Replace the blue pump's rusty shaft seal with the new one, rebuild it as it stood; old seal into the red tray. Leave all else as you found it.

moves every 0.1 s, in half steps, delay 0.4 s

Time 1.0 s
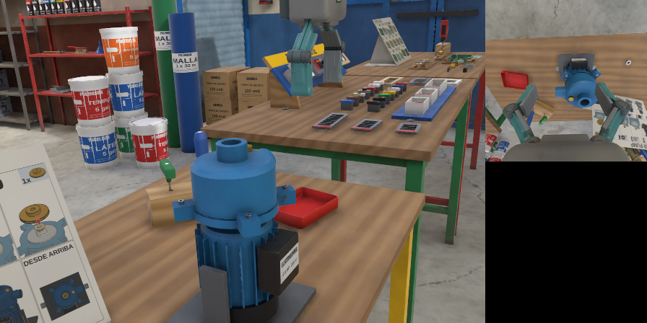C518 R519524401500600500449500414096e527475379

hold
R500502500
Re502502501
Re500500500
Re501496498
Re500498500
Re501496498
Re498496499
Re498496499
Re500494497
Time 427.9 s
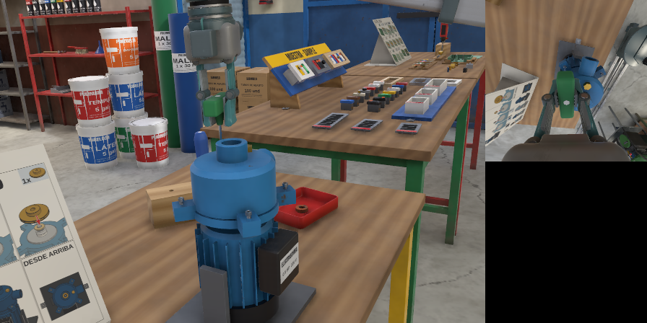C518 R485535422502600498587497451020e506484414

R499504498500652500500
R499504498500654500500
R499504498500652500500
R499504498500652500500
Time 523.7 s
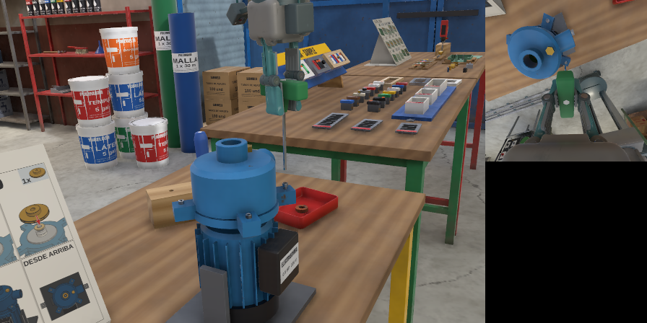C518 R508528408503600500572498570020e529478399

R500518500500478500500
R498532501498458501500
R500534500498462501500
R501524502500478500500
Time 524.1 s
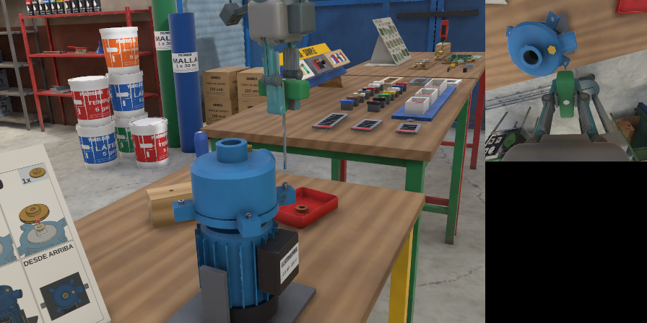C518 R508528408503600500569498573020e529478399

R501514502
R500512500
hold
R500506500500500500500
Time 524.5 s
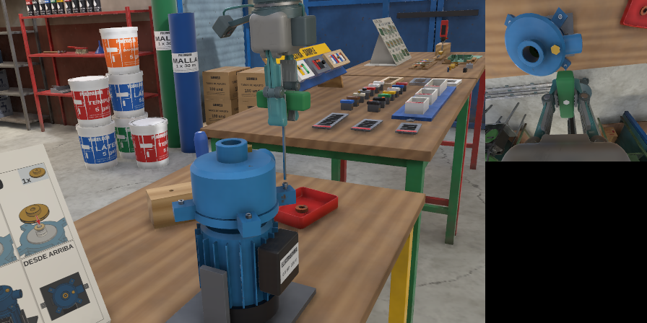C518 R508533408503600500554498584020e529482399

hold
hold
R500502500500534500500
R500502500500572500500
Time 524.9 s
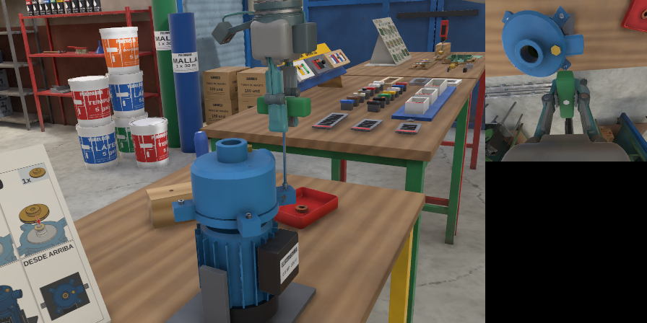C518 R508535408503600501553498585020e529483399

R500502500500608500500
R500502500500632500500
R500502500500644500500
R500502500500650500500
R500502500500650500500
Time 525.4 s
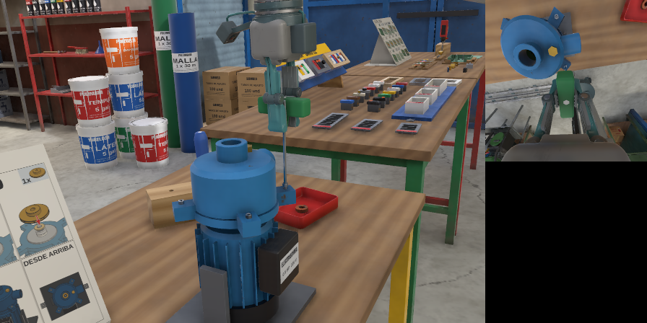C518 R508535408503600500571498570020e529483400

R500502500500650500500
R500502500500650500500
R500502500500652500500
R500502500500652500500
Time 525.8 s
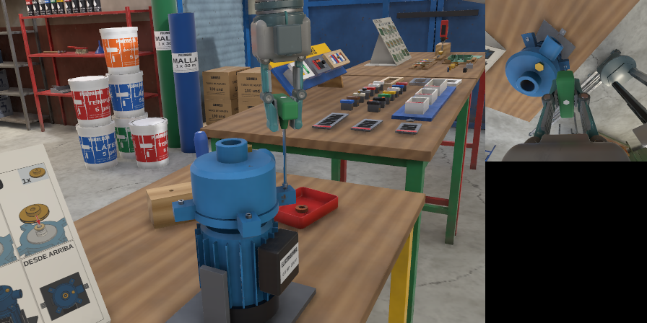C518 R508535408502600498600498494020e530484401

R500502500500652500500
R500502500500650500500
R499502498500650500500
R499502498499650498500
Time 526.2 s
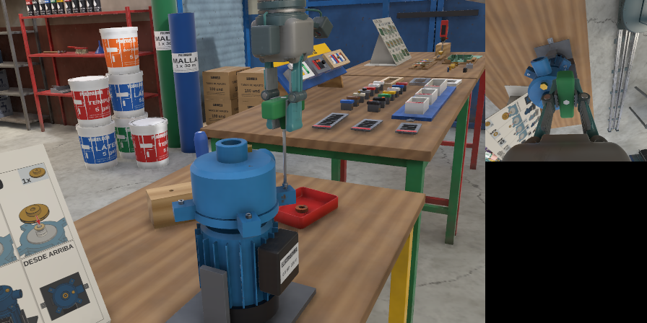C518 R508535408499600497559498419020e531484401

R500502500499652498500
R500502500500652500500
R500502500500650500500
R500502500500650500500
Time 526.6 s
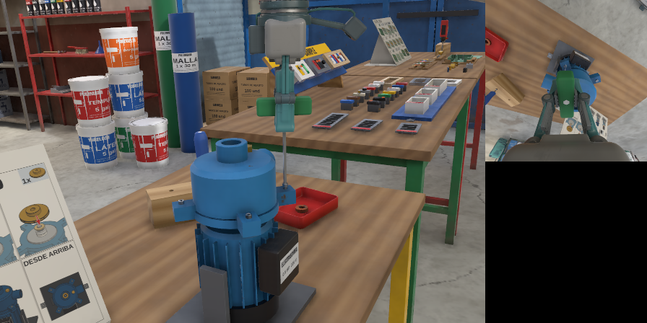C518 R508535408497600499475498403020e532484400

R500502500500650500500
R500502500500650500500
R500502500500650500500
R500502500500652500500
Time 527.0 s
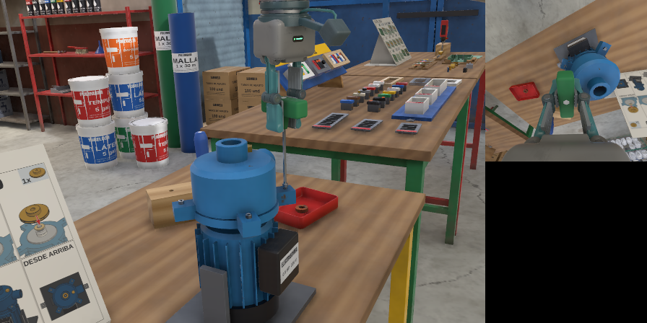C518 R508535408497600501409498458020e532484399

R500502500500652500500
R500502500500650500500
R500502500500648500500
R500502500500636500500
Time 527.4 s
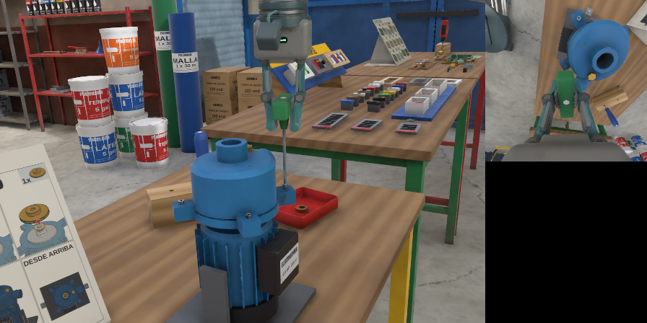C518 R508535408499600503410498543020e531484398

R500500500500616500500
R500492500500578500500
R500484500498534501500
R500482500498474501500
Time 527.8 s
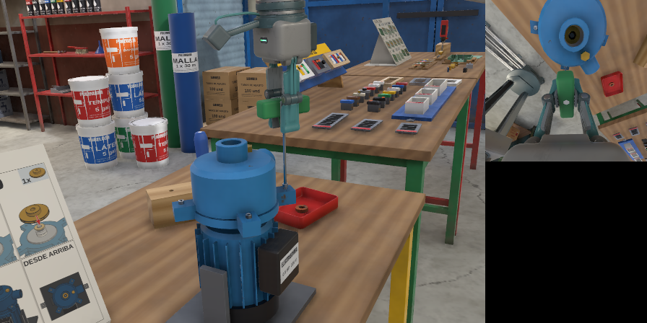C518 R508535408501600503475498597020e530484398

R500488500500424500500
R500496500500386500500
R500500500500366500500
R500500500500356500500
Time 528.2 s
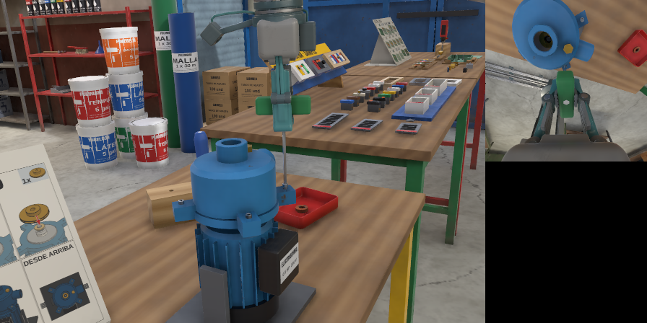C518 R508533408502600501516498599020e530482399

R500500500500352500500
R500500500500350500500
R500500500500350500500
R500500500500350500500
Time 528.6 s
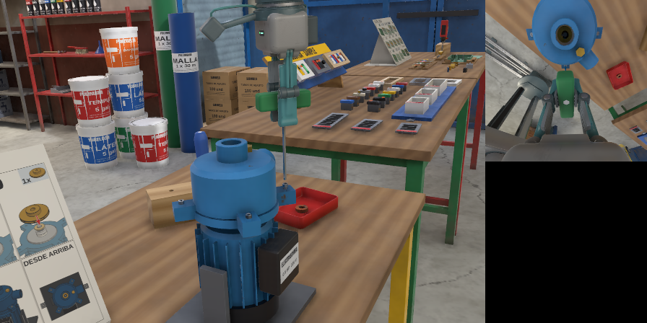C518 R508533408501600502453498588020e530482398

R502498499500350500500
R502498499500350500500
R500500500500350500500
R500500500500350500500
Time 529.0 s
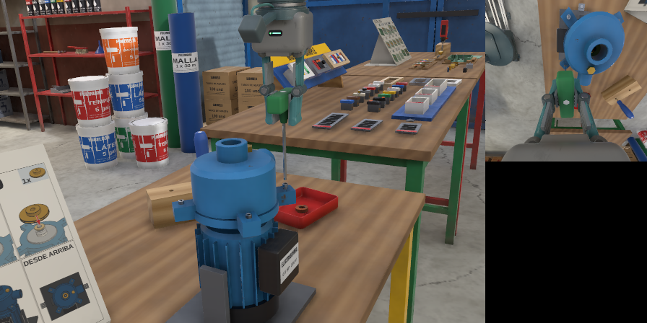C518 R508533408499600502402498520020e531482398

R500500500500350500500
R500500500500348500500
R500500500500348500500
R500500500500350500500
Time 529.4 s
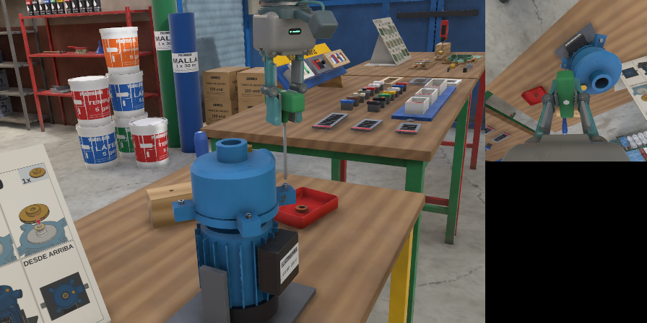C518 R508533408498600500422498437020e532482399

R500500500500350500500
R500498500500350500500
R500500500500350500500
R500500500500350500500
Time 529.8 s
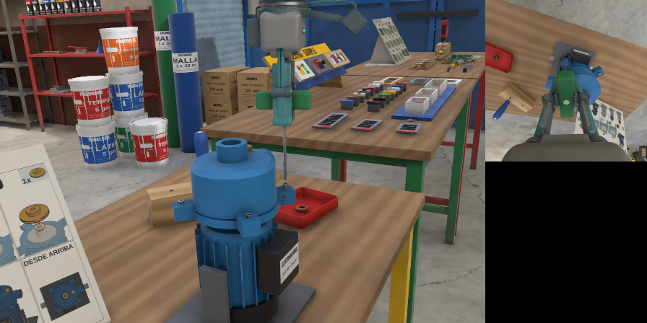C518 R508533408498600498499498400020e532482400

R500500500500350500500
R500498500500348500500
R500500500500348500500
R500502500500350500500
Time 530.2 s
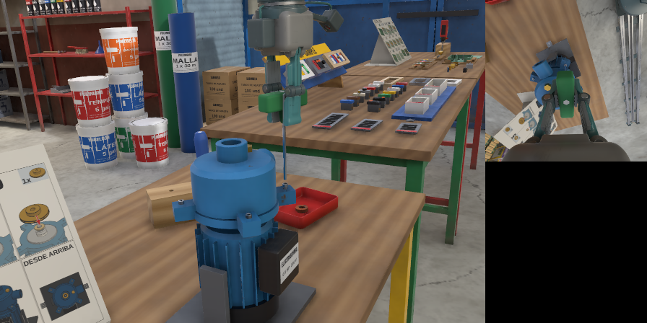C518 R508533408500600497577498436020e530482401

R500504500500354500500
R500504500500370500500
R500504500500392500500
R500508500500430500500
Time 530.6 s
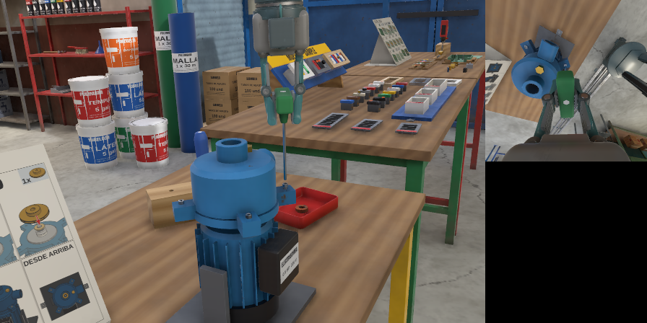C518 R508533408502600499598498519020e529482400

R500512500
R500512500
R500508500500496500500
hold
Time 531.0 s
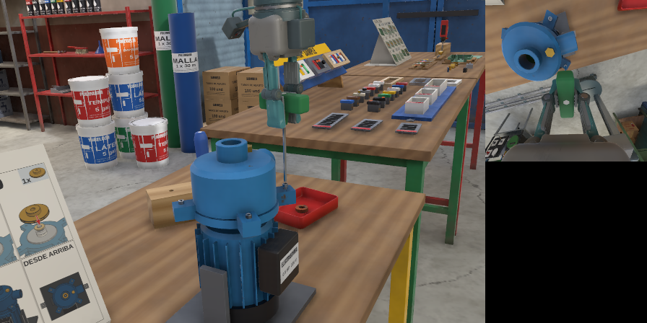C518 R508533408503600500561498579020e529483399

hold
hold
R500502500500536500500
R500502500500572500500
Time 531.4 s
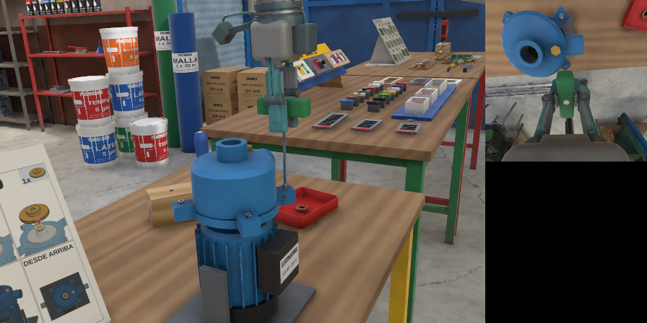C518 R508535408502600501553498585020e529484399

R500502500498610501500
R500502500498632501500
R500502500500644500500
R500502500500648500500
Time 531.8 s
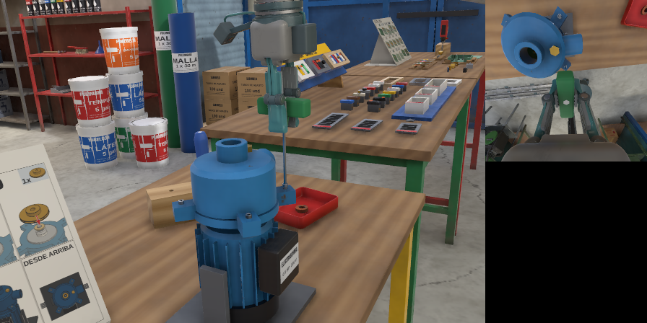C518 R508535408503600501566498575020e529484399

R500502500500650500500
R500502500500650500500
R500502500500650500500
R500502500500650500500
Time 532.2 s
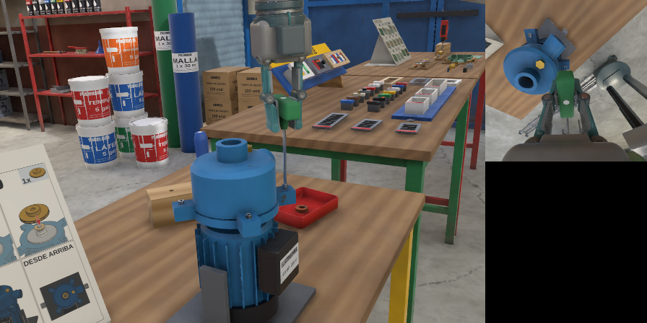C518 R508535408502600499600498505020e530484400

R500502500500650500500
R500502500500652500500
R500502500500652500500
R500502500500650500500
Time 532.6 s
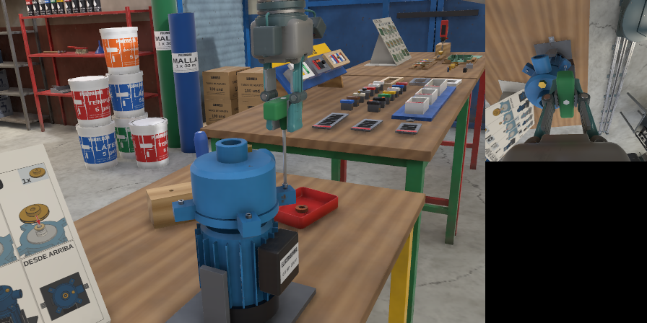C518 R508535408500600498568499426020e531484400

R500502500500650500500
R500502500500650500500
R500502500500650500500
R500502500500650500500
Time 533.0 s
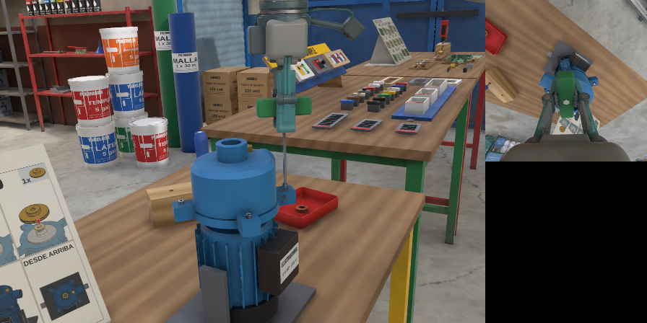C518 R508535408498600499486499401020e532484400

R500502500500652500500
R500502500500652500500
R500502500500650500500
R500502500498650501500
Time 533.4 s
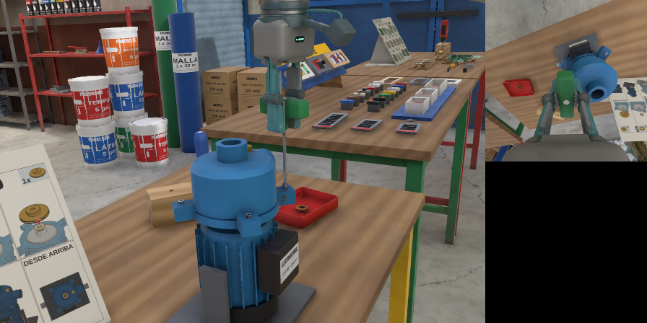C518 R508535408497600501415498448020e532484399

R500502500498650501500
R500502500500650500500
R500502500500650500500
R500502500500648500500
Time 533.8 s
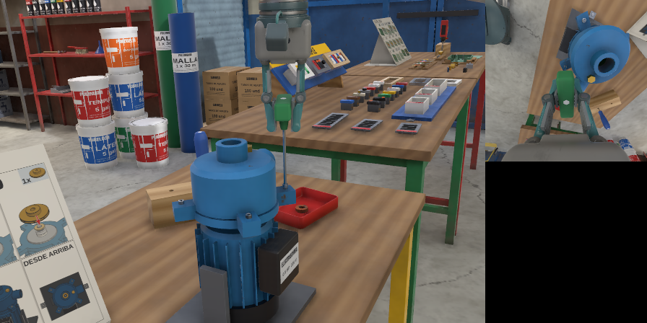C518 R508535408499600503406498533020e531484398

R500502500498636501500
R500500500498618501500
R500492500500578500500
R500484500500534500500
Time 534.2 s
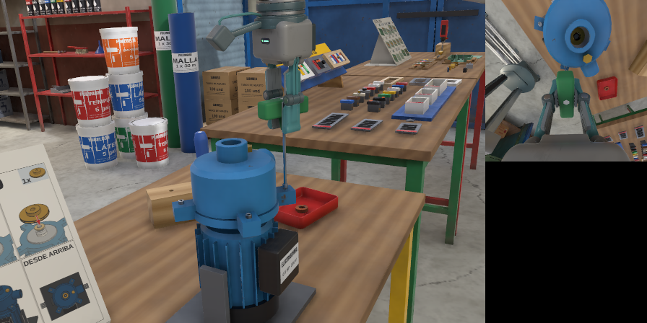C518 R508535408501600503465498594020e530484398

R500482500500474500500
R500488500500424500500
R500496500500386500500
R500500500500366500500
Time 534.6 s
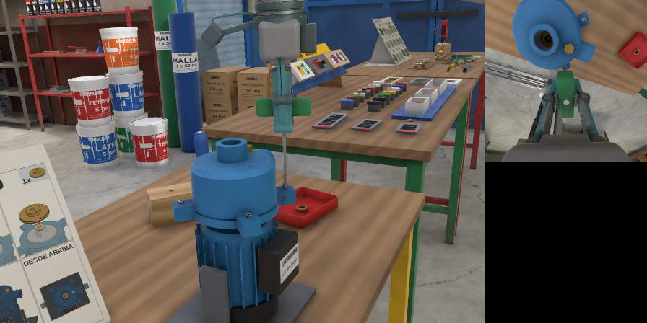C518 R508534408502600502517498599020e530483399

R500500500500356500500
R500500500500352500500
R500498500500350500500
R500498500500350500500
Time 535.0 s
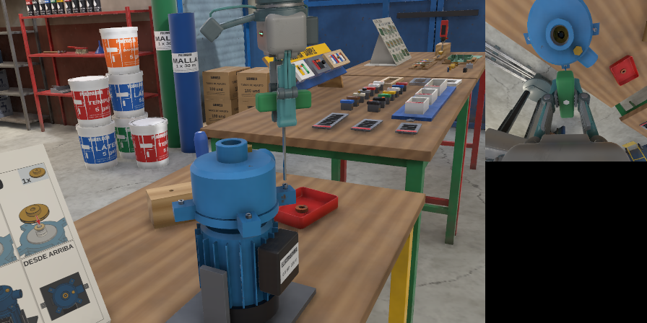C518 R508533408501600502463498593020e530482398

R500500500500350500500
R500500500500350500500
R500500500500350500500
R502500499500350500500
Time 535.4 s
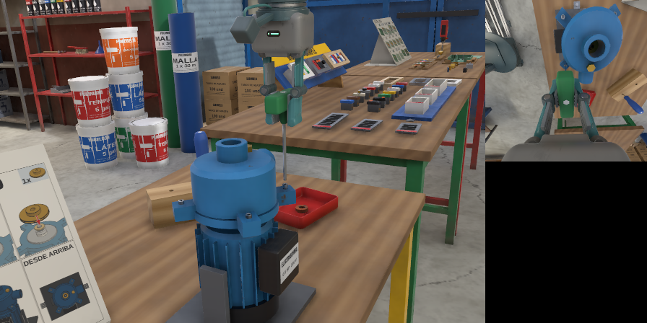C518 R508533408499600502405498531020e531482398

R502500499500350500500
R500500500500350500500
R500500500500348500500
R500500500500348500500
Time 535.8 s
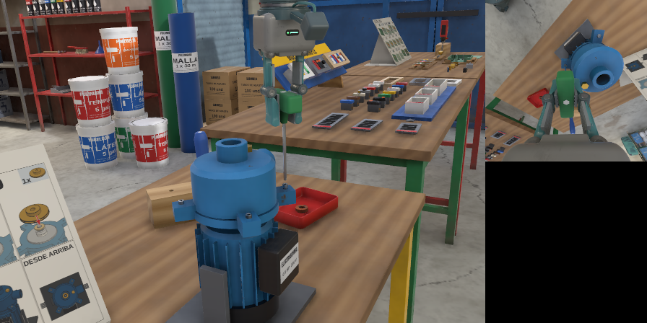C518 R508533408497600500416498446020e532482399

R500500500500350500500
R500498500500350500500
R500498500500350500500
R500500500500350500500
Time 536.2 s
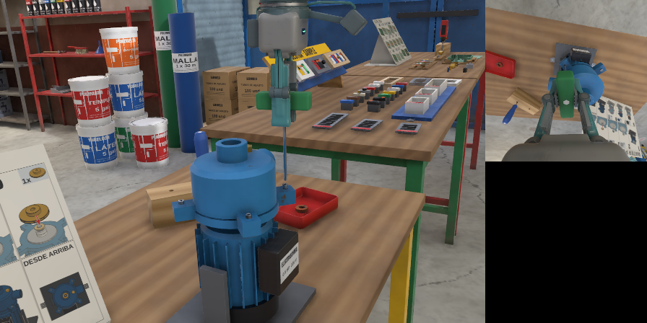C518 R508533408498600498488498401020e532482400

R500500500500350500500
R500500500500348500500
R500500500500348500500
R500500500500350500500
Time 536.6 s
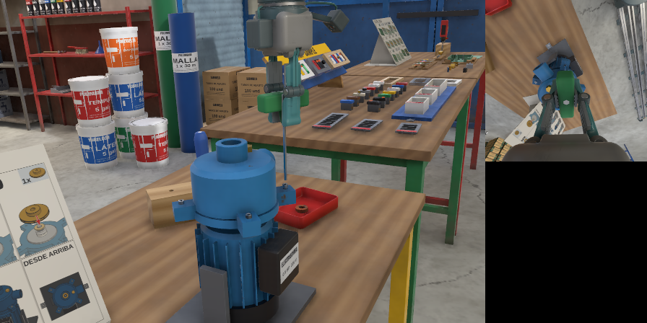C518 R508533408500600497569498428020e531482401

R500502500500350500500
R500502500500352500500
R500504500500368500500
R500504500500392500500
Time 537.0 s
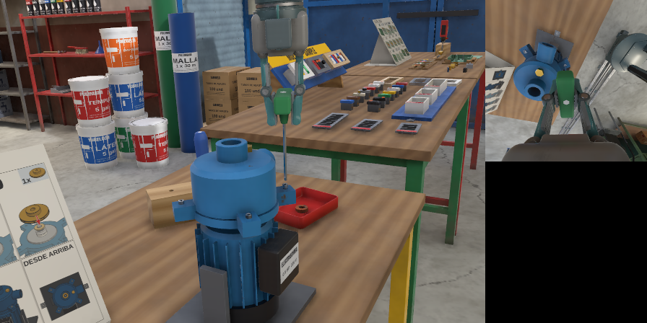C518 R508533408502600498600498508020e530482400

R500510500500432500500
R500514500500466500500
hold
hold
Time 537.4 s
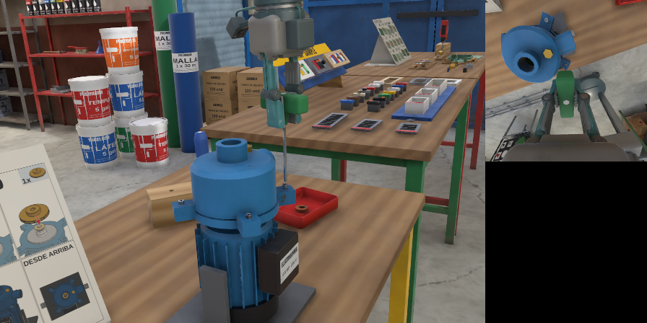C518 R508533408503600501565498576020e529482399

R500502500
hold
hold
R500502500498534501500
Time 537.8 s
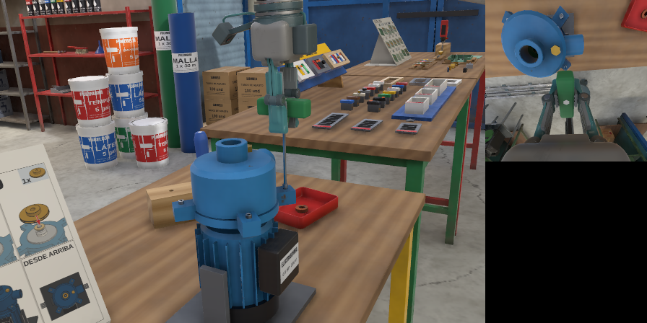C518 R508535408502600501553498585020e529484399

R500502500498570501500
R500502500500608500500
R500502500500632500500
R500502500500644500500
R500502500500648500500
R500502500500650500500
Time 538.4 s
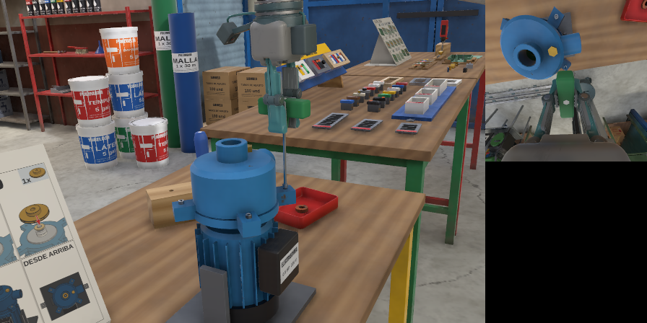C518 R508535408502600500571498570020e530484400

R500502500500650500500
R500502500500650500500
R500502500500650500500
R500502500500652500500
